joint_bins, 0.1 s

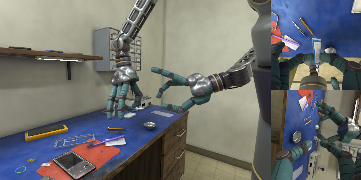R joints 23 82 36 136 -17 -50 -79, 475 299 176, 41 83 -38, 15 35 92, 30, tips 0 -31 232, 37 164 206, 0 27 234, -37 164 207. L joints -8 50 -54 105 33 47 77, 516 460 119, -17 -15 -97, 70 -71 -2, 16, tips 0 27 209, 37 -126 232, 0 -18 210, -37 -125 232. Torso joints 150. Camera -229 556 336, 98 -15 -14, -15 -99 1

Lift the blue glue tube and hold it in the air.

128 138 127 126 121 118 128 39 128 128 128 128 128 128 128 128 128 128 128 128 129 129 127 126 131 132 135 2 128 128 128 128 128 128 128 128 128 128 128 128 128
